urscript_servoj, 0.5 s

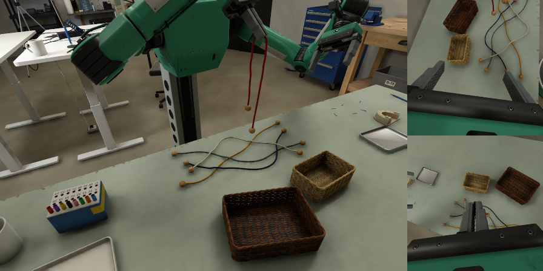R joints 91 32 -57 112 -112 97 51, 604 -89 391, 61 23 -76, 35 -94 0, 4. L joints 54 35 -23 101 -96 91 -57, 640 180 267, 26 -69 -67, -91 6 -41, 110. Torso joints 602. Camera 1029 -508 501, -71 40 -58, 52 85 -6
servoj([1.5879, 0.5649, -0.9974, 1.9504, -1.9479, 1.6978, 0.8881]) # right
rq_move(246) # right
servoj([0.9376, 0.6092, -0.4042, 1.7689, -1.6740, 1.5819, -0.9983]) # left
rq_move(0) # left
set_torso([0.602])

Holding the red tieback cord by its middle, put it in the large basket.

rq_move(254) # right
